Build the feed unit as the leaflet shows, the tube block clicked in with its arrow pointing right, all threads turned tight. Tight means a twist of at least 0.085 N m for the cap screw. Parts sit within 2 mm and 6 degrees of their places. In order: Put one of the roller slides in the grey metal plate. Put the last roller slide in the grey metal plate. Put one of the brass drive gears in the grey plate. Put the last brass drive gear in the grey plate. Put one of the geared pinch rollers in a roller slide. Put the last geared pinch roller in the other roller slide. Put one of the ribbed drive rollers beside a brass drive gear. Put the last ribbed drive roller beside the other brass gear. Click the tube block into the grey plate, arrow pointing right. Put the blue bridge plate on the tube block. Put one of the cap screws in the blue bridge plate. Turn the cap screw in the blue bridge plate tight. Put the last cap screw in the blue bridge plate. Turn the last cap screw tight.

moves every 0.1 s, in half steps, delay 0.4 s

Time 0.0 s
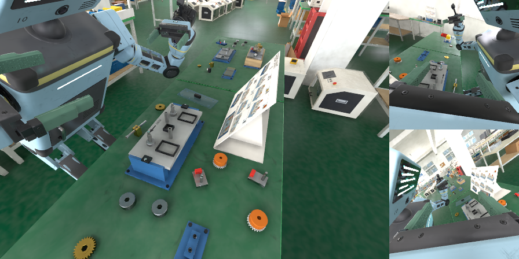C544 R448535316555508583577535447110e386600257 L472553413464523410407501538110e467607490

hold
R505522486491504515500 L513512503516494506500
R510554466479510538500 L533530506539484517500
R511572454472516553500 L544542509553474522500
R512576449469522555500 L547546513555468523500
R513578447468526552500 L549544514555464521500
R513576445467530550500 L549544514552460518500
R510574444466534546500 L549542514549456514500
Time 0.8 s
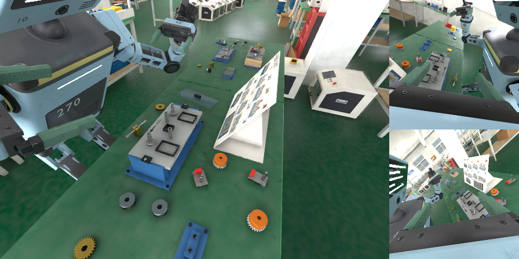C544 R450542311555526579567543439110e383595254 L477557414468538413405487529110e468602495

R510572442466538544500e509468494 L549542514547452513500
R510572442465540540500 L549540514544450509500
R510570444463542534500 L552540516543448506500
R508568442462546530500e512472497 L552538516540444502500e518468489
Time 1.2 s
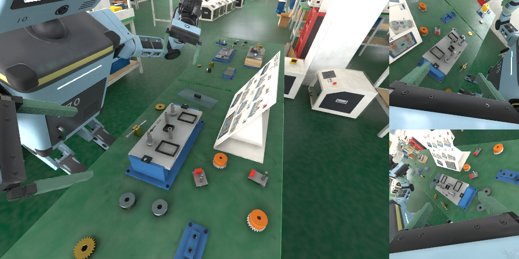C544 R452559299551564557533546418110e376582248 L488567417483568428406468492110e469586503

R508566442461546526500e507466496 L550538516534442497500e513462493
R506554449466540519500e508470498 L548536517531440492500e513466493
R505540462474530513500e508478498 L550536518531438490500e515470486
R503522479485516506500e506486500 L541530514524450490500e515478486
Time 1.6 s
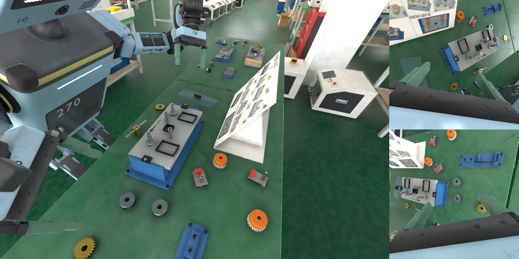C544 R454575286541589521493526404110e378576248 L499576420501588452420472447110e473578501

R502506493494506501500 L529520509516464490500e511482487
L518510506508478492500e506488492
L507504502e501494498
Le499500502
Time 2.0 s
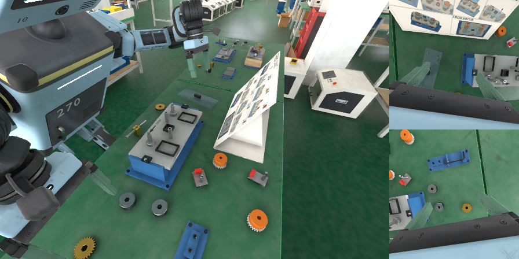C544 R455586276529595491465502406110e380570247 L510584424522595480452493413110e476571499

R500500500 L500500500500500500500
hold
B502502500
B506508500
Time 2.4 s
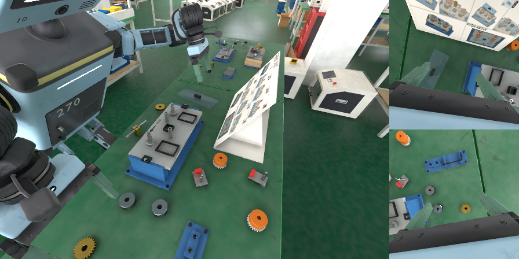C544 R455586275529595489463500407110e380569247 L513587425529595489464500407110e477568498

B511516499
B516523499
B519528499
B521531499
B522531499
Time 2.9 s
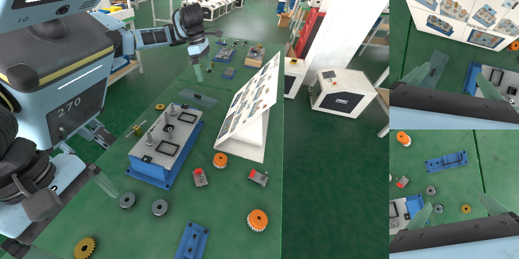C544 R456586276529595489464501407110e382569248 L514586425529595489464500407110e479568499

B521530499
B518526500
B514520500
B509513500
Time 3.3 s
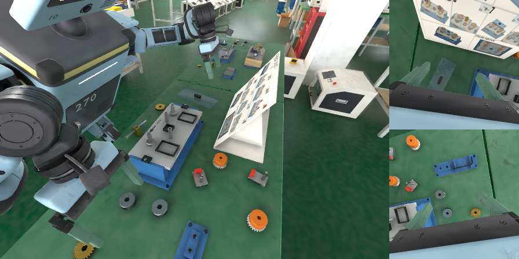C544 R468587284529595489463500407110e393569256 L526587433529595489464500407110e491568506

B504505499
hold
hold
hold
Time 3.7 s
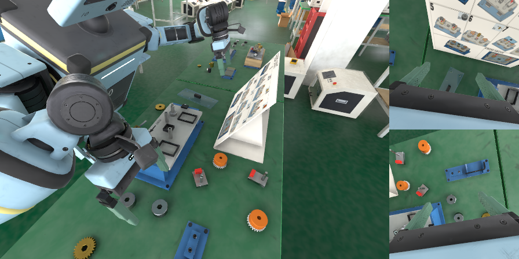C544 R480586292529595489463500407110e405569264 L539587441528595489464500407110e503568514

hold
hold
hold
hold
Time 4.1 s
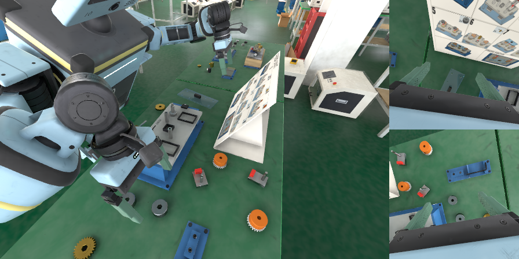C544 R480587292529595489463500407110e406569264 L539587441529595489463500407110e504568514

R535512522511524501486e535494505
R571524543523550502473e579500518
R586528552525558502500e590502526
R584530550525558502484e584500530
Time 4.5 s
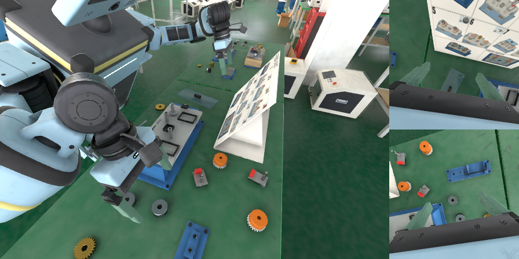C544 R480587292529595489463500407110e406569264 L539587441529595489463500407110e504568515

R581526549524558504500e581504534
R583528549524560506488e583512542
R585526548522560505500
R584530550520560507493
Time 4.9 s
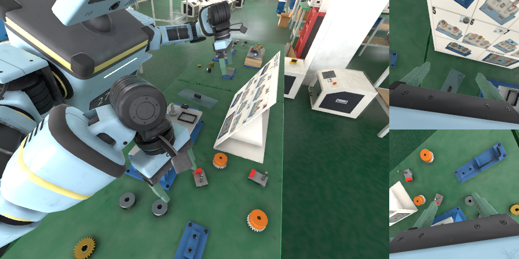C544 R495592301525597494433512427076e419569268 L540587441529595489463500407110e504568515

R584528550520560507500
R584528550520560507492
R583528549519560509500
R583528549520560511493
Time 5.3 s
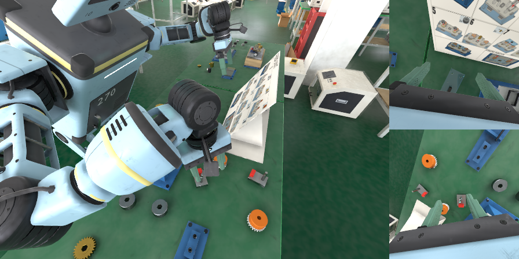C544 R514598311519598501407518467051e437571277 L540587441529595489463500407110e504568514

R581528549518558512500
R579526548515556510497
R566520539511546510500
R546514525508532506500
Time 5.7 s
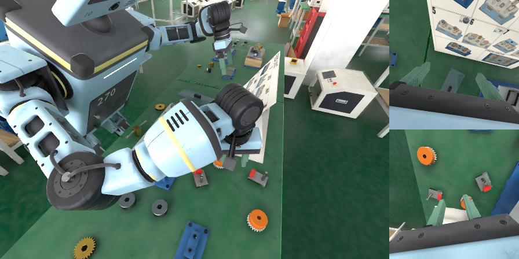C544 R532604322514599508402512514036e454573291 L539587441529595489463500407110e504568514

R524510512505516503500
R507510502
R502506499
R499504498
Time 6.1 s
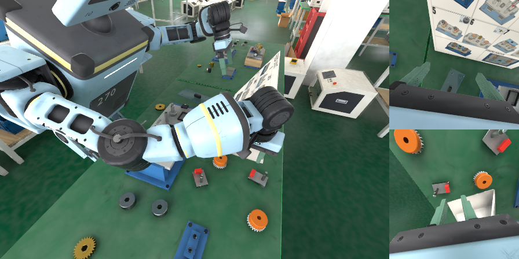C544 R548609331509599514414501550033e467570311 L540587441529595489463500407110e504568514

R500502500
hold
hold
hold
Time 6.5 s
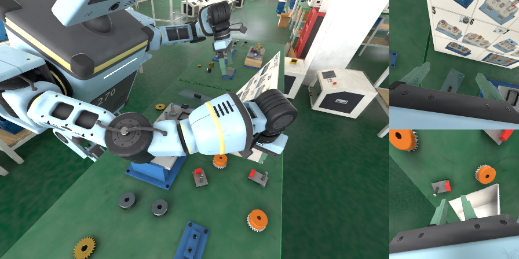C544 R550611332509598515416500554033e469570315 L539587441529595489463500407110e504568514

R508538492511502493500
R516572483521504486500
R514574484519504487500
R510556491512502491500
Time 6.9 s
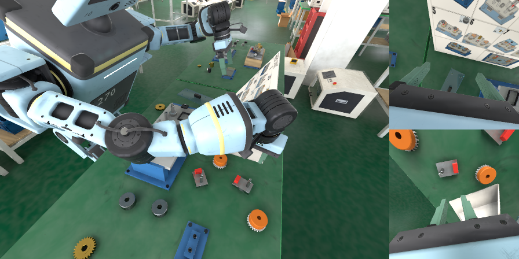C544 R549611332509598515416500554033e469570315 L539587441529595489463500407110e504568515

R503538497505502497500
R500522500
R500510500
hold
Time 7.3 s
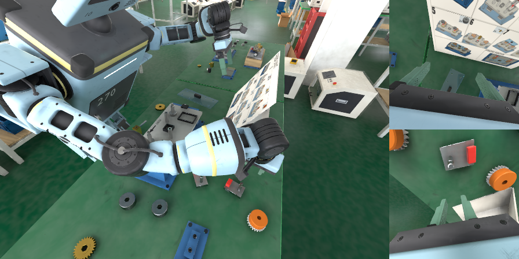C544 R552624330518595526417500556033e466578311 L540587441529595489463500407110e504568515

hold
R500500500500500500467
hold
hold
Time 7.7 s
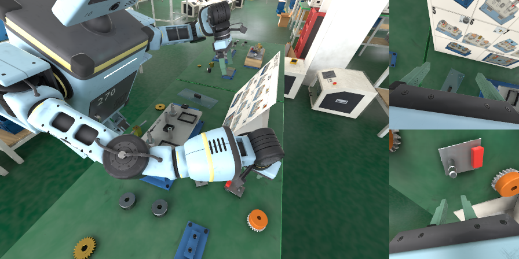C544 R552629329518595527418500557033e465581311 L540587441529595489463500407110e504568515

hold
hold
hold
R500500500500500500535
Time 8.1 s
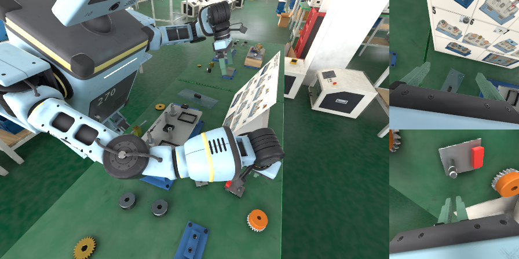C544 R552629329518595527418500557004e465581311 L540587441529595489463500407110e504568515

hold
hold
hold
hold
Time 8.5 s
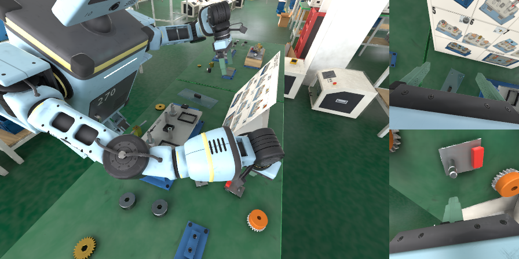C544 R552629329518595527418500557000e465581311 L539587441529595489463500407110e504568515

hold
R500484500
R500458500
R500438500
R500434500
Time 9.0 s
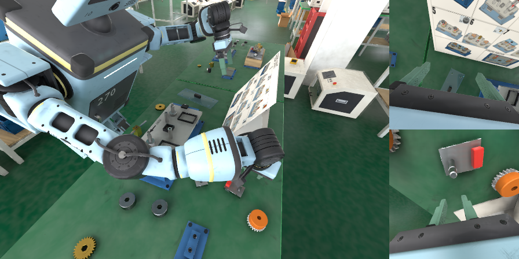C544 R552629329518595527418500557035e465581311 L539587441529595489463500407110e504568515

R500442500
R500458500
R500476500
R500490500
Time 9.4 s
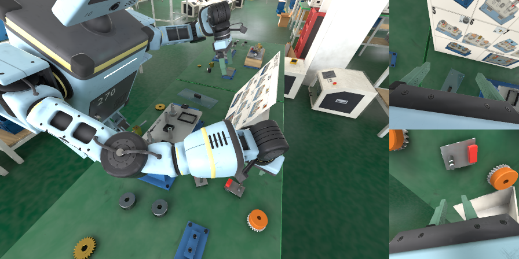C544 R552621329519595527418500557035e466578310 L540587441529595489463500407110e504568515

R500498500
hold
R500500500
hold
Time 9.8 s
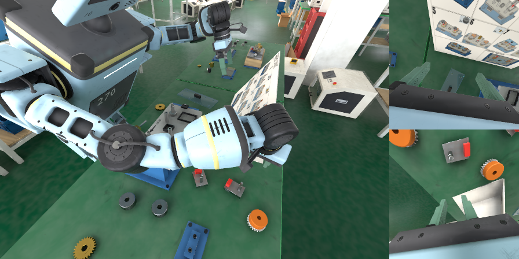C544 R552611329519594527418500557035e467573310 L539587441529595489463500407110e504568515

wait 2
R484500494486470493500
R469500485474440486503
R464500482469430485500
R464498482468430488500
R465498484469430492500
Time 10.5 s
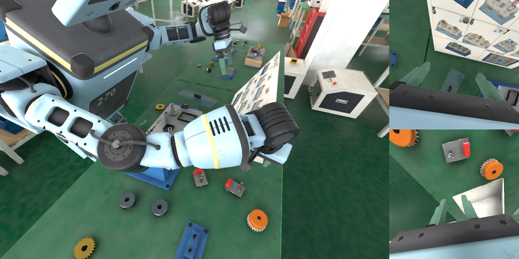C544 R552611329518595526416501554035e467572310 L540587441529595489463500407110e504568515

R467498484470430496503
R467500484470430497500
R464500482471428499500
R464498482471428501500
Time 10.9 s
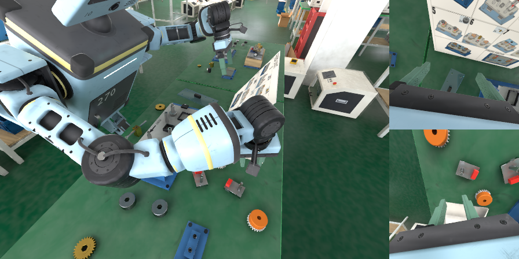C544 R544610326517598512402517502038e462573303 L539587441529595489463500407110e504568515

R467498484472432503500
R474498488478446504500
R481500492485462504500
R491504496493480504500
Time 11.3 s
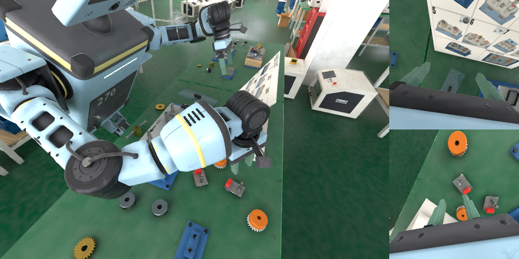C544 R536610322515599499416513447041e459572297 L540587441529595489463500407110e504568515

R498506499
R500506500500500500500
R500504500
hold
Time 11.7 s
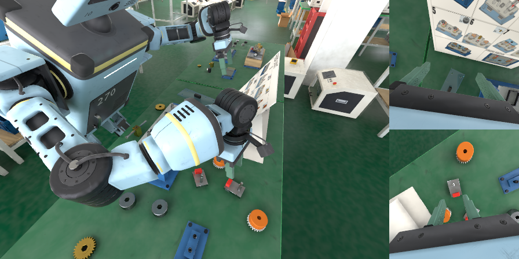C544 R531610320515598490441500419041e456570293 L539587441529595489463500407110e504568515

hold
R498526501
R496550501
R498560501
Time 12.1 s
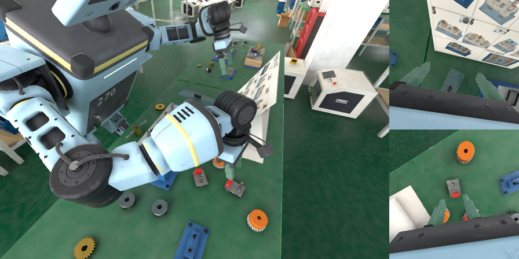C544 R531611320514598490442500419041e455570293 L539587441529595489463500407110e504568515

R498556501
R498548501
R498536501
R500524500
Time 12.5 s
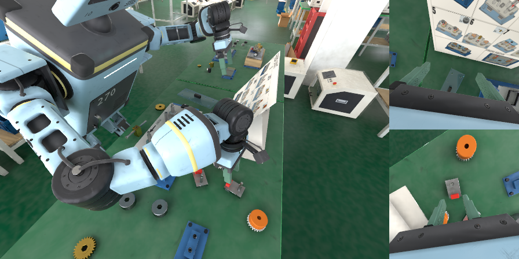C544 R531618320514598490442500419041e455573292 L539587441529595489463500407110e504568515

R500516500
R501508502
hold
hold
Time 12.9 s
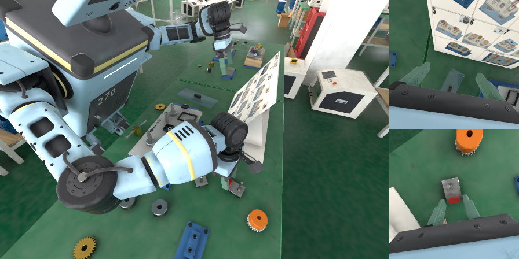C544 R530628320514598490442500419041e454578292 L539587441529595489463500407110e504568515

R500500500500500500468
hold
hold
hold
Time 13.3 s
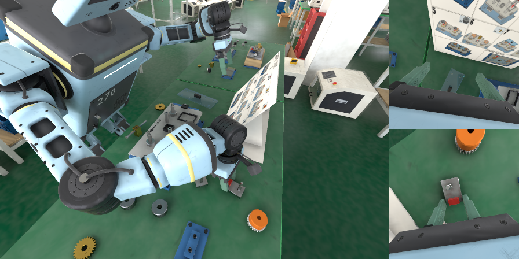C544 R530629320514598490442500419041e454579293 L539587441529595489463500407110e504568515

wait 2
R494474502499478504500
R488448503496454509500
R483440507495434512500
R478446510493420514500
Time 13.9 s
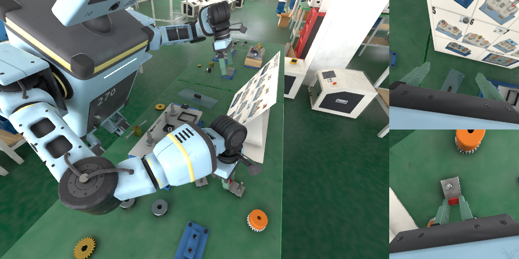C544 R530629320514598490442500419023e454579293 L539587441529595489463500407110e504568515

R476450510493414514500
R475450509495412514500
R475448509497410513500
R476450510499412513500
